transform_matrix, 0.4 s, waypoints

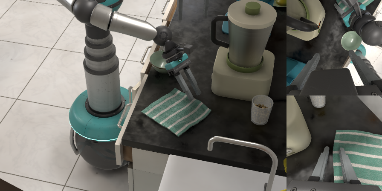R 537 246 28, 58 34 -74, 51 -86 0, 28. L 363 288 236, 0 0 -100, 0 -100 0, 80. Camera 1689 -198 1130, -72 17 -67, 24 97 -2
right matrix: 0.636 0.508 0.581 0.537 0.377 -0.861 0.340 0.246 0.673 0.003 -0.739 0.028; gripper: 0.028
left matrix: 1.000 0.001 0.001 0.363 0.001 -1.000 0.000 0.288 0.001 0.000 -1.000 0.236; gripper: 0.080

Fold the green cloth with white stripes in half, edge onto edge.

right matrix: 0.636 0.508 0.581 0.535 0.377 -0.862 0.340 0.240 0.673 0.003 -0.739 0.020
